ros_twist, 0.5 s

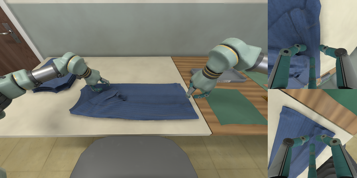R 453 -291 901, 18 0 -98, -98 0 -18, 22, tips 0 -19 147, 16 10 146, -16 9 147. L 589 195 836, 36 -30 -88, 90 37 24, 41, tips 0 28 146, 24 -14 147, -24 -14 147. Base. Head 0 45. Camera 107 0 1285, 71 0 -71, 0 -100 0

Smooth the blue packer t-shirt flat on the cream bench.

right_twist: {linear: {x: 0.000, y: 0.000, z: 0.000}, angular: {x: 0.00, y: 0.00, z: 0.00}}
right_gripper: {position: 0.021}
right_thumb: {thumb_x: 0.000, thumb_y: 0.000, thumb_z: 0.000}
right_index: {index_x: 0.000, index_y: 0.000, index_z: 0.000}
right_middle: {middle_x: 0.000, middle_y: 0.000, middle_z: 0.000}
left_twist: {linear: {x: -0.006, y: -0.015, z: 0.022}, angular: {x: 0.13, y: 0.19, z: 0.04}}
left_gripper: {position: 0.041}
left_thumb: {thumb_x: 0.000, thumb_y: 0.000, thumb_z: 0.000}
left_index: {index_x: 0.000, index_y: 0.000, index_z: 0.000}
left_middle: {middle_x: 0.000, middle_y: 0.000, middle_z: 0.000}
cmd_vel: {linear: {x: 0.000, y: 0.000}, angular: {z: 0.000}}
head: {pan: 0.00, tilt: 0.00}
